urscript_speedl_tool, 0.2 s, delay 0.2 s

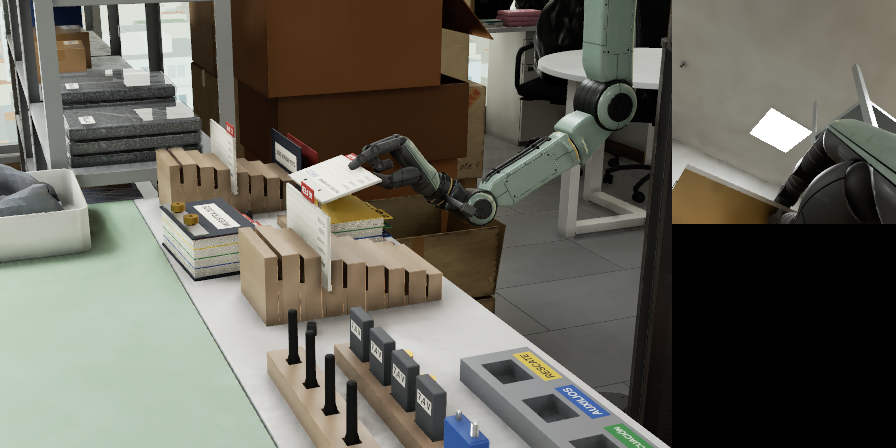R 37 454 1727, -94 12 -33, -18 -97 18, 0, tips 20 48 147, 23 65 149, 8 54 76, -13 51 68. Base. Camera 583, 0 31 95, 100 1 0

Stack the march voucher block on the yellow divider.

speedl(in_tool([-0.005, -0.023, 0.000, 0.00, 0.00, 0.00]), a=5)
rq_move(255)
set_thumb([0.000, 0.000, 0.000])
set_index([0.000, 0.000, 0.000])
set_middle([0.000, 0.000, 0.000])
set_ring([0.000, 0.000, 0.000])
set_base([0.000, 0.000, 0.00])
